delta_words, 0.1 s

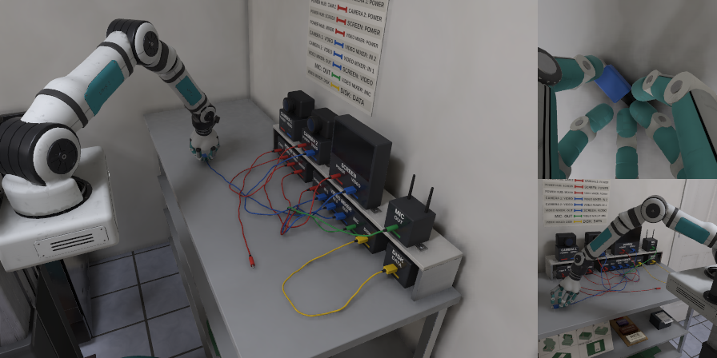R -247 734 1330, -9 92 38, 21 39 -90, 27, tips 0 -44 147, 19 -7 147, 7 7 147, -7 8 147, -20 -7 147. Base. Camera 755, 0 53 85, 100 0 0

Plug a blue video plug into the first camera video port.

R right 0 tipaway 6 tipleft 1 close 3t500500500i500500500m498499499r503499499l500500500 B500500500
